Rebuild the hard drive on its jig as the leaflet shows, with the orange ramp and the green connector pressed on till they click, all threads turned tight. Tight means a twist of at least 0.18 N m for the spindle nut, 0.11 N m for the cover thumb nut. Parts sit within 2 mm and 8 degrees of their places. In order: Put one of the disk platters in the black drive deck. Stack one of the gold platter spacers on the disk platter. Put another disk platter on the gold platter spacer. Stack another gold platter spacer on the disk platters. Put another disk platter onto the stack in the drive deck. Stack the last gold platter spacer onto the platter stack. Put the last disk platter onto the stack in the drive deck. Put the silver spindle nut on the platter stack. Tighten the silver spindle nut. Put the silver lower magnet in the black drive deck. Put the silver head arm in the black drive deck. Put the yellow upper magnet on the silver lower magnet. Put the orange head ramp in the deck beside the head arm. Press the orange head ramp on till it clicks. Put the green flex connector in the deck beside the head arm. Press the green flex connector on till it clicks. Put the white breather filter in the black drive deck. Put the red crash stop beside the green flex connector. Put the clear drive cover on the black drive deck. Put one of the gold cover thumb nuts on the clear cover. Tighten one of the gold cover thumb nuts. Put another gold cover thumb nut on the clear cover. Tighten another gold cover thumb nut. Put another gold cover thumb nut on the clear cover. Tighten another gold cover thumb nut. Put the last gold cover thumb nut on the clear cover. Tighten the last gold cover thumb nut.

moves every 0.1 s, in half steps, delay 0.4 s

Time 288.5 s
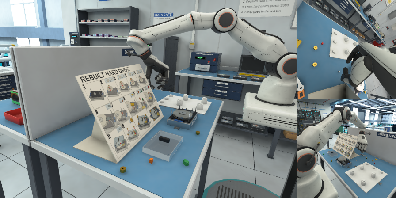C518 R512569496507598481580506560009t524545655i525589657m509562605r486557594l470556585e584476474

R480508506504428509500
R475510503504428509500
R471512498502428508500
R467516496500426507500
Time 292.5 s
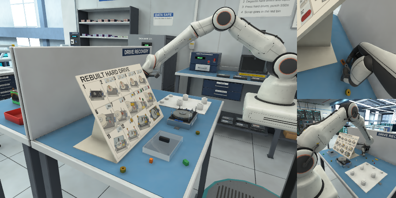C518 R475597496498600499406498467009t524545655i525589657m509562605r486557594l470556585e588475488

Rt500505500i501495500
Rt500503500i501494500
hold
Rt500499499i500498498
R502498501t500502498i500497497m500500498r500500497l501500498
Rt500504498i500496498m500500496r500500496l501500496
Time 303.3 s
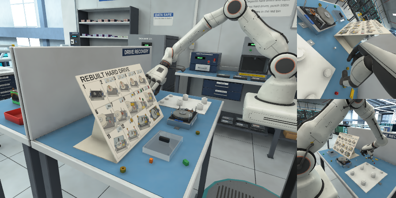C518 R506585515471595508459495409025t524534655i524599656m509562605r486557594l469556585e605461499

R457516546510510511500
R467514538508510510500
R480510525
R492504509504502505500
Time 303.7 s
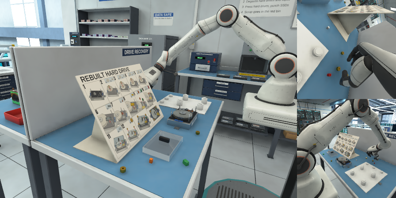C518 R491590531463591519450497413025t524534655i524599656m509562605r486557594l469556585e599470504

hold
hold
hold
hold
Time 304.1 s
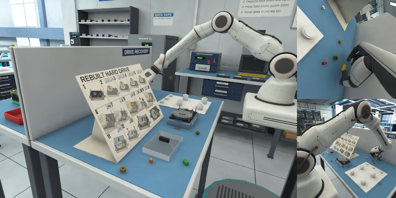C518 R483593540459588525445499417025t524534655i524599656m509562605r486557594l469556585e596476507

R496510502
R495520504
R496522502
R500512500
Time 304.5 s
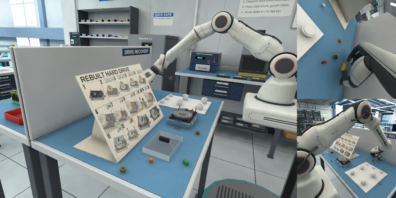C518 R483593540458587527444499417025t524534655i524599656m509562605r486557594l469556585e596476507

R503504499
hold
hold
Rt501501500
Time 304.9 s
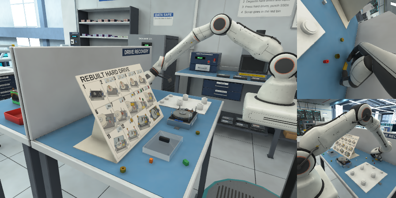C518 R482598541458587527445499417025t524534655i524599656m509562605r486557594l469556585e594479508

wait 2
Rt501506500i500495500
hold
Ri500495500
Ri501495500
Ri501495500
Rt500499499i500498499
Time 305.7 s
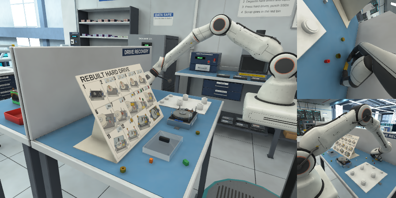C518 R482598541458587527445499417023t523535655i524598656m509562605r486557594l469556585e594479508

Rt500502498i500497498m500500497r500501497l501500497
R502500501m500499495r500500496
R506498499496502495500t501506499i501494499r500500496l501501496
R510496495490500486500t501507499m500500495r500500496l501501496
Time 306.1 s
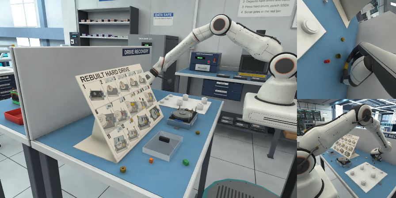C518 R482598541458587527445499417017t524539655i524593657m509562605r486557594l469556585e594479508

R517496492483500478500t501505499i501496499m500500495r500500496
R521498489480500471500i501495498r500501496l500501497
R524500489480500468500t501506498i501494497m500500496r500501496l500501497
R522502490480500468500t501507498i501493497m500500496r500501496l500501497
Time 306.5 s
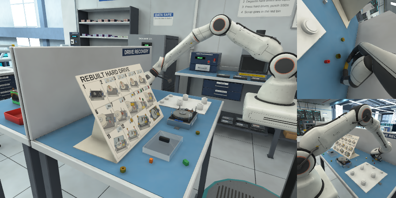C518 R482598541460588526444499417017t523538654i524592656m509561601r486557590l470556581e594480508

R522504490479500470500m500500496r500501496l500501497
R522504490479500470500t501508497i501492497m500501496r500501497l500501497
R517504492483500478500t501504499i501496499m500502498r500502498
R509500496493500489500t500500501i500499501m500502500r499502500l501500500
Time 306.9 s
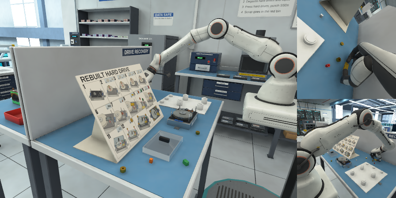C518 R487598538478597514444499417017t523539655i524592657m509561596r486558585l470558577e592485510

R506500499498500496500t500500501i500499501m500500502r499501501l501499502
Rt500502500i500498500m500500502r500500502
R501500498t500504499i500496500r500500501
Rt501505499i501495500
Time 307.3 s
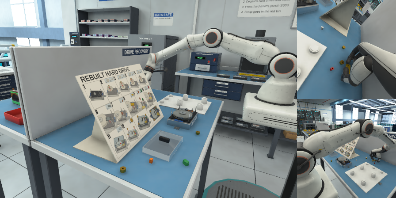C518 R492598536498600500444499417006t524546652i526585654m509563591r486559581l469559573e589497513

Rt501505499i501495499r500500499l500500499
R503498499t501505499i501495499m500500499
Rt500503500i500497500m500501498r500501498l500501498
Rt499500501i499500501m500501497r499502498
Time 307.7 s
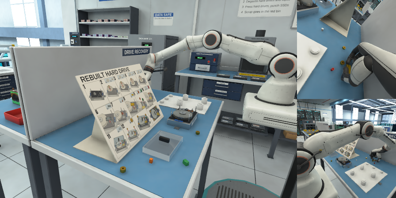C518 R492599535500600499444499417003t525548653i526582654m509563593r486560583l469558575e588498513

Rt500501501i500499501r499501498
Rt500501501
hold
R503496499t499498500i499502501m500499502r500500501l501500501
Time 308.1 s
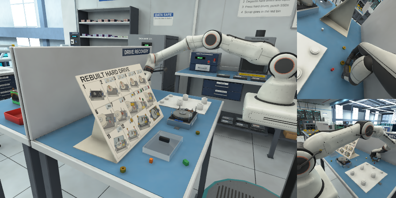C518 R492599535500600499444499417000t525553652i527577654m509564591r486560581l469559574e588498513

R503490499t499490501i498511502m500498507r500499502l501499502
R502486501t498483502i497520502m500499512r500497509l501498506
R501482506501500503500t499483503i498519501m500499507r500498506l501497510
R501482510502498504500m500500503r500499504l501498508
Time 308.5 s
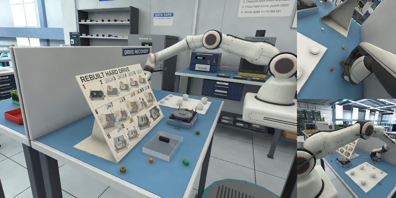C518 R492598535499600499444499417000t525554653i527576654m509564590r485561580l469559573e588498513

R502484513504496505500t500496500m500500506r500500503l501499505
R502490513506496506500
R503494511503498507500t500500499r500500503
R501496506502498504500r500500503
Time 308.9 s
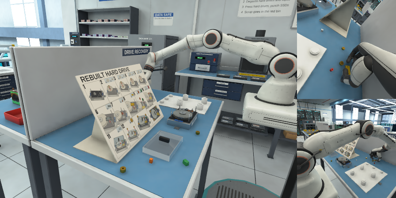C518 R492596536499600499444499417018t523539655i524595657m509562600r486558588l469556579e589496513

R501498503
Rr500499502
hold
hold
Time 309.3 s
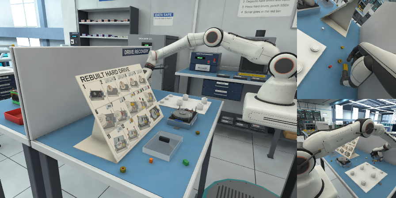C518 R492594539495600502446499416024t523535655i524599656m509562606r486558591l470555584e590495513

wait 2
R502496501502490504500
R502494501503478507500
R503494499504474509500
R503498499504474509500
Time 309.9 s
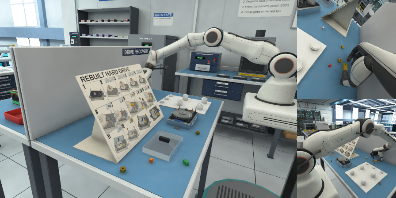C518 R492594539494600503446499416025t523534655i524599656m509562606r486557593l470555584e590495513

R503498499503472507500
R502500501503472507500
R503502499502474508500
R503504499502476508500
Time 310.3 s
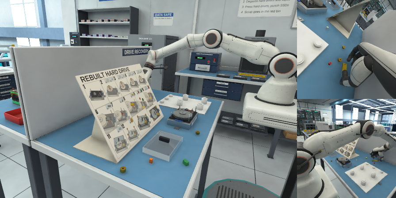C518 R491593539488599504460498408025t523535655i524599656m509562606r486557593l470555584e589498514

R503502499501486506500
R503500499
hold
hold
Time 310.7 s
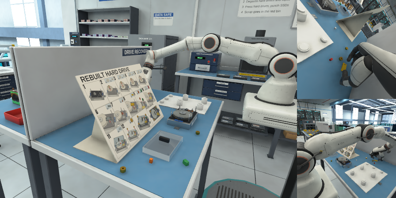C518 R491594539482598503477498403025t523535655i524599656m509562606r486557593l470555584e588503515

hold
R503510499
R503522499501500498500
R503522499
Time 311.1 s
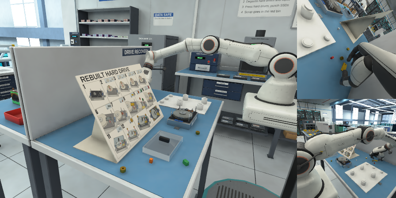C518 R491594539479598502484498401025t523535655i524599656m509562606r486557593l470555584e588505515

R501514498
hold
hold
hold
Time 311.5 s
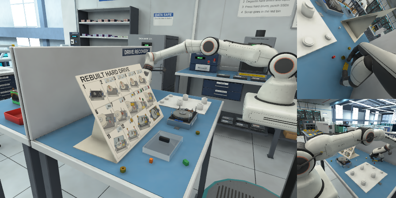C518 R491598539480598502484499401025t523535655i524599656m509562606r486557593l470555584e587508515

Ri499501501
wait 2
Rt501506499i501495500
Rt501506500
R503502499500500500500
Rt500502500i500495500
Rt500499499i500498500m500500499
Rt500503498i501494498m500500496r500501497l500501497
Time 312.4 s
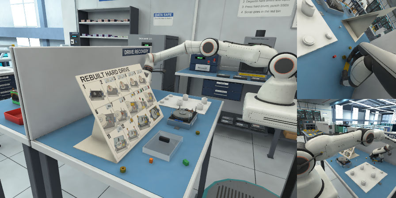C518 R491598539480598502484499401023t524536655i524598656m509562606r486557593l470555584e587508515

R502500501t501509496i502491496m500499495r500500496l501500496
R502500501m500500495r500500496l501501496
R503496499t501512496i502489496m500500495r500500496l501501496
R503486499m500500496r500501496
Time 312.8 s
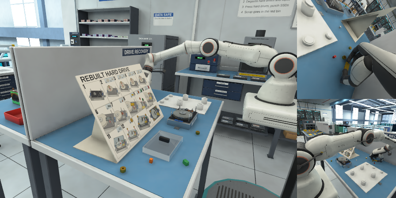C518 R491598539480598502484499401018t524538654i524593656m509562604r486557593l470556584e587508515

R504476498500502500500t501510497i501491497m500500496r500501496l501501497
R506468494500506500500t500506498i500494498m500500496r500501496l500501497
R509464489500514500500t500505498i500495498m500500496r500501496l500501497
R513460482500524500500t500506498m500500496r500501496l500501497
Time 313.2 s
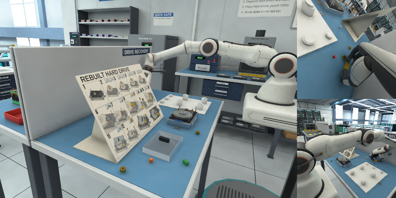C518 R491598539480598502484499401018t524538654i525593656m509562598r486557588l470557579e587508515

R519458477500530500500t500507498i501493498m500501496l500501497
R525454471503538499500t500508497i501492497r499501497
R527454467503542499500t501509497i502491497m500502498r499502498
R530452462501548498500t501511496i502490496
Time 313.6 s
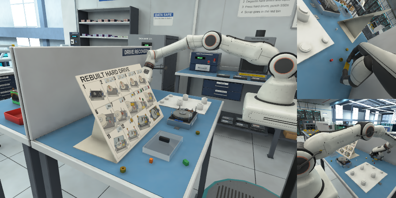C518 R492592538481598504476499403018t524538655i524593656m509562593r486558583l469558575e589499514

R533454459501554498500i502489496m500501499r500502499
R537452455501560498500t501512496
R540454452501564498500i501488495
R541456450502564497500
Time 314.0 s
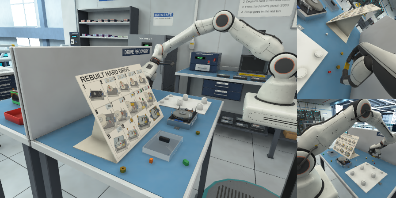C518 R497582532484598511448500415018t524539655i525593657m509564590r486560580l469559573e597475507

R534466457501554498500
R527474467501544498500
R525480471502538497500
R521482473501534498500
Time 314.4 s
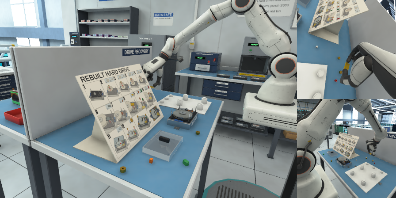C518 R505573523492598517415502448019t524539655i524593657m509564589r486561579l469559573e611454493

R518486478501528498500
R516488482501524498500
R515490483501522498500
R515490483500522500500
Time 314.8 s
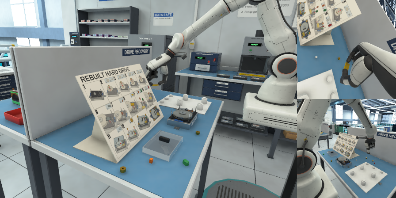C518 R511567516499598519402503479019t524539655i524593657m509564589r486561579l469559573e621444482

R515492483498522499500
R516490482498522499500
R518492483501522498500
R518492483501524498500
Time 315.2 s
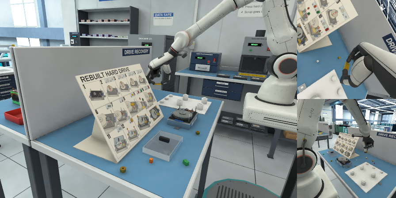C518 R515565512503598519400504498019t524539655i524593657m509564589r486561579l469559573e626441477

R516494482500524500500
R515494483500524500500
R516494482501524498500
R521494478501530498500
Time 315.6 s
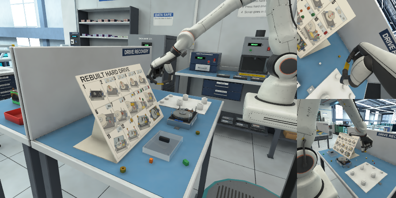C518 R518564508507598518401504515019t524539655i524593657m509564589r486561579l469559573e630440474

R528494470502540501500
R534494465502550501500
R539498456503558499500
R545504450501564498500
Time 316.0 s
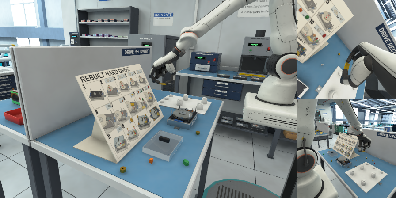C518 R522563503511598516407504536019t524539655i524593657m509564589r486561579l469559573e633438470

R548510445501570498500
R550514446502572497500
R551520445502572497500
R551526445500570496500
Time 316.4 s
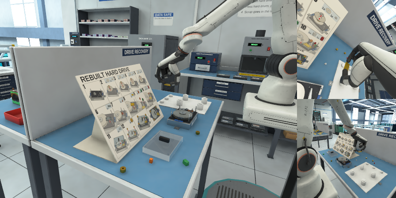C518 R529562495514598513426502567019t524539655i524593657m509564589r486561579l469559573e634438467

R554532444500572496500
R554536444499572494500
R549538448499566494500
R547540451499562494500
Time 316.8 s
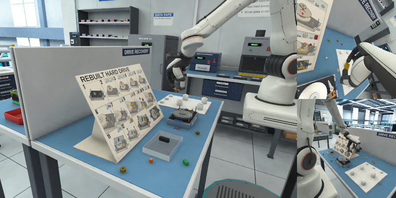C518 R540565484518598506470500595019t524539655i524593657m509564589r486561579l469559573e628440462

R543540458498554496500
R534538467498542496500
R523538479497526498500
R511536490497510498500
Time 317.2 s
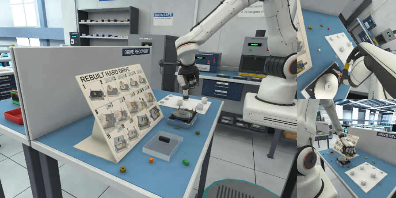C518 R550573472519598498521498598019t524539655i524593657m509564589r486561579l469559573e618445457

R504524498
Rt501510497i502490496
Rt501509497i502491496l500500499
R503498502497500501500t500506498i501494498
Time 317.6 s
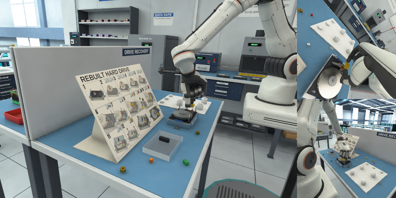C518 R556581466518598493546498589019t524539655i524593657m509564589r486561579l469559573e611449455

hold
hold
hold
R504500500502504504500
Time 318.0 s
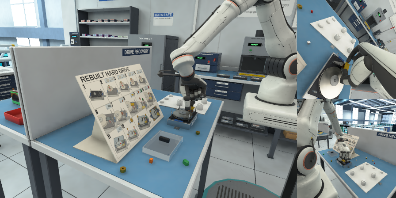C518 R556583465519598492546498589019t524538655i525593657m509564589r486561579l469559572e609451455

R504500500505506508500
R504500500503504507500
hold
R502500501
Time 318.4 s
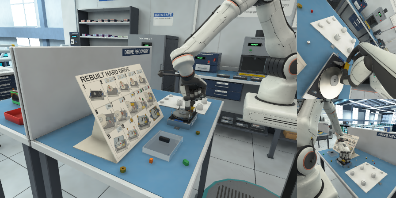C518 R556583466519598491546499589019t524539655i524593657m509564589r486561579l468559572e609450455

R502504501
R503506502
R503506502
R502506501
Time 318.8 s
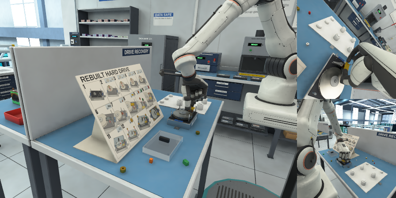C518 R556584466515599493549499587019t524539655i524593657m509564589r486561579l468559572e610450455

R502506501
hold
hold
hold
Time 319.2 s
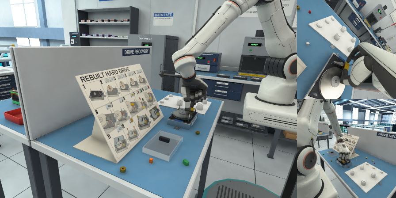C518 R557585466515599493548499587019t524538655i524593657m509564589r486561579l468559572e609450455

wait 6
Rt500503499i500497499
Rt501500500i500499500
Rt500499500i500501500
Rt500498500i500502500
Rt499497500i500503500
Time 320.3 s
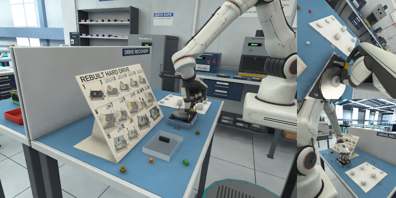C518 R556586466515599493549499587019t524539655i524593657m509564589r486561579l468559572e609451455

Rt500499500i500503500m500499505r500498503l501498503
Rm500498507r500498506l501498505
hold
hold
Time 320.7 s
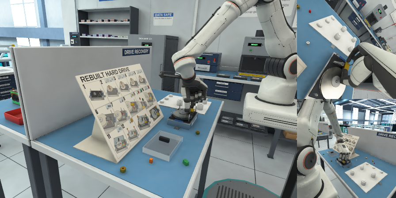C518 R556586466515599493549499587020t524538655i524594657m509564589r486561579l468559572e609451455

Rl500500501
R502492501
R503482502
R500470500m500500504r500500503l501500502
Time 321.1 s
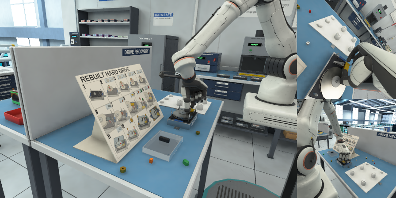C518 R556586466515599493549499587021t524537655i524597657m509562596r486559585l469557577e609451455

R499462494502496501500m500500507l501499505
R489466479502488501500m500500507l501499506
R476474452502478501500m500500505r500500503l501498504
R458482424502466504500r500500503l501500502
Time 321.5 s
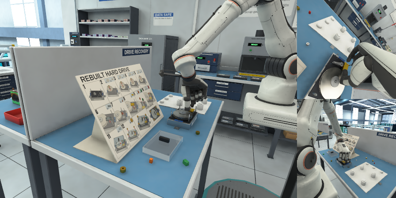C518 R556584466515599493549499587021t524537655i524597657m509562596r486559585l469557577e610450455

R447486403502456504500r500500503l501500502
R442488396501450506500m500500501r500499502
R438490391500448507500r500499502l500500501
R438494388499446509500
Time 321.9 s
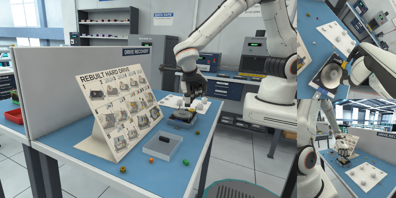C518 R552577458515599496537498593021t524537655i524597657m509562604r486559589l470555583e613448453

R437498385497446508500r500499502
R436500387497448508500
R435502389495446508500
R438508388495446508500
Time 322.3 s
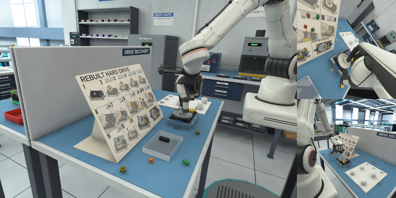C518 R539575435512599503501497600021t524537655i524597657m509562605r486558592l470555585e612452442

R437512390493446507500
R435522392493448507500
R438530398493450507500
R447540408492454505500
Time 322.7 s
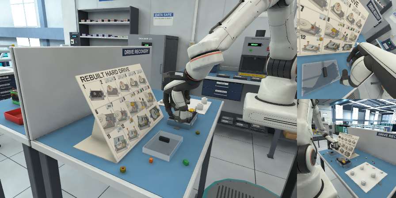C518 R523576408506600506457497590021t524537655i524597657m509562605r486557594l470555585e610458429

R457546426492464505500
R469548448492474505500
R479542466493482503500
R486528482493488503500
